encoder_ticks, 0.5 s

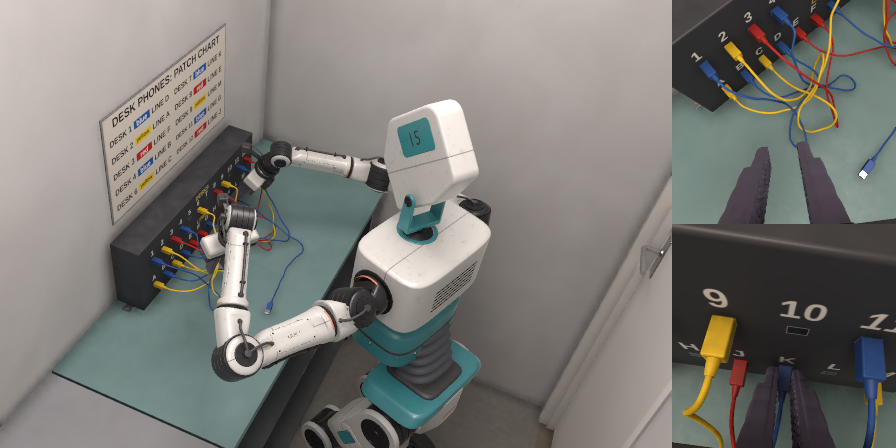R joints 81 2 -71 52 57 -70 27, 702 24 66, 51 20 -84, 37 -93 0, 13. L joints 139 83 -105 123 102 -94 30, 394 346 215, 40 -8 -91, -20 -98 0, 28. Torso joints 304. Camera -560 1135 1472, 46 -59 -66, -72 -68 12
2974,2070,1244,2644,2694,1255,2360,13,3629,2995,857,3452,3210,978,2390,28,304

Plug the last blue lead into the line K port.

2965,2092,1242,2688,2679,1260,2381,26,3629,2994,857,3452,3210,978,2390,28,304
